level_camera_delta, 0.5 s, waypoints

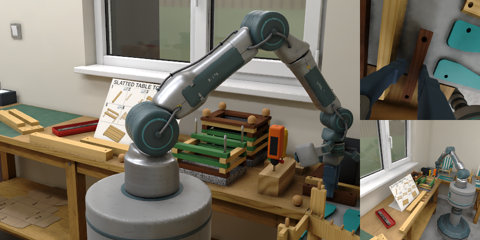R 478 617 1372, -1 100 0, -54 0 -84, 33. Base. Camera 647, 0 27 96, 100 0 0

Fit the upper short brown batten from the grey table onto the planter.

R500500499500500500479 B500500500
